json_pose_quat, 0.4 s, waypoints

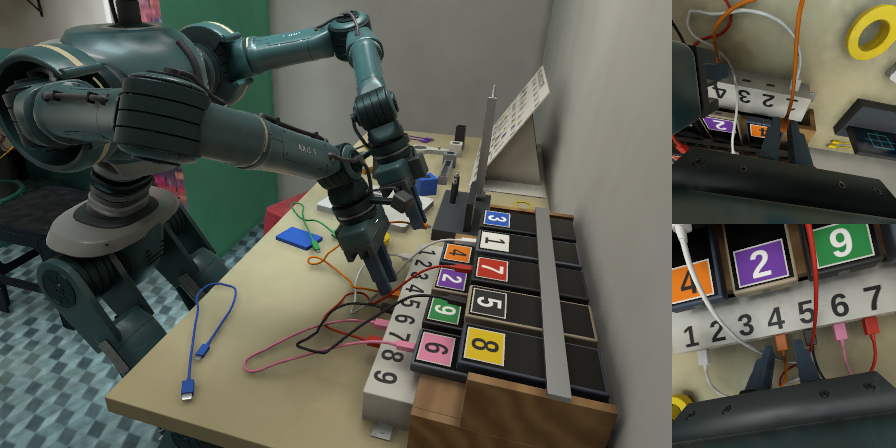R 529 -92 56, 42 1 -91, 2 -100 0, 28. L 556 27 117, 41 0 -91, 4 100 1, 11. Base. Camera 660 -769 503, -28 85 -45, 95 31 1
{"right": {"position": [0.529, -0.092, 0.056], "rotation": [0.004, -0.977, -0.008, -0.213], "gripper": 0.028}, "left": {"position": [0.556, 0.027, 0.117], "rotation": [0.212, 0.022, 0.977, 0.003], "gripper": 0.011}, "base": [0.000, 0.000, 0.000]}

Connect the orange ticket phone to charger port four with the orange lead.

{"right": {"position": [0.502, -0.124, 0.097], "rotation": [0.004, -0.977, -0.004, -0.215]}, "left": {"position": [0.570, -0.001, 0.087], "rotation": [0.214, 0.003, 0.977, 0.010], "gripper": 0.000}}
